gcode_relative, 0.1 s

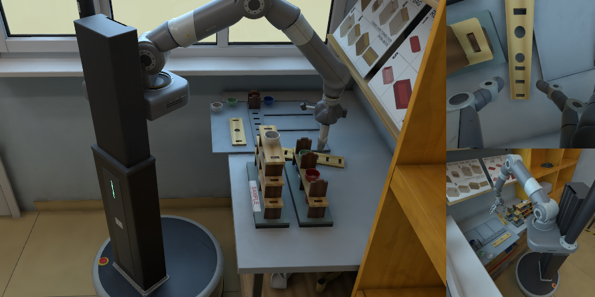R 496 -447 104, 3 6 -100, 87 48 6, 57, tips 0 -41 176, 30 125 157, 0 39 178, -30 125 157. Base. Camera -738 -1117 1015, 59 57 -58, 70 -71 1

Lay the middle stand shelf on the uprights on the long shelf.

G91 G1 X0.4 Y0.2 Z-13.3 A0.1 B-0.1 C0.7 S56.8
